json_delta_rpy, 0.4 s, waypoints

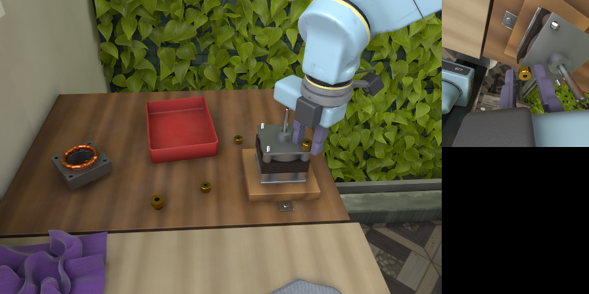R 444 -218 107, 0 0 -100, 60 -80 0, 26. Camera 618 214 463, -5 -77 -63, -100 6 1

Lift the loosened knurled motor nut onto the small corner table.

{"arm": {"position": {"x": 10.3, "y": 1.8, "z": 0.2}, "rotation": {"roll": -0.1, "pitch": 0.0, "yaw": -50.3}}}
